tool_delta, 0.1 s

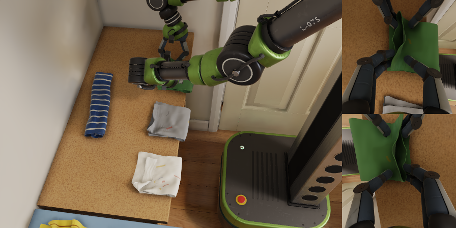R -27 901 869, -16 93 -32, -98 -12 14, 18, tips 0 -23 144, 12 13 146, -12 12 146. L -41 902 780, -1 78 63, 98 12 -14, 19, tips 0 19 145, 12 -17 147, -12 -15 147. Base. Camera 1697, -2 82 57, 100 3 0

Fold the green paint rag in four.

R500507502494500498522t500493501i500514501m500516501 L499492501505500504523t500511500i500489500m500487500 B500500500
